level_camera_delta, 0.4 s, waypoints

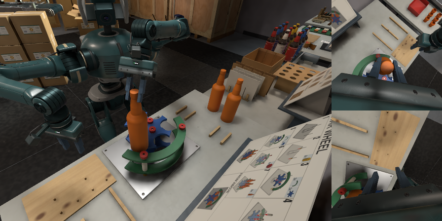R -305 510 379, -1 100 1, -97 -1 24, 48. L -91 343 458, -14 85 -51, -96 0 27, 30. Base. Camera 724, 2 65 76, 100 -3 0

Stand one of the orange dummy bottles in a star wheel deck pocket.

R500500500 L500569501500500500470
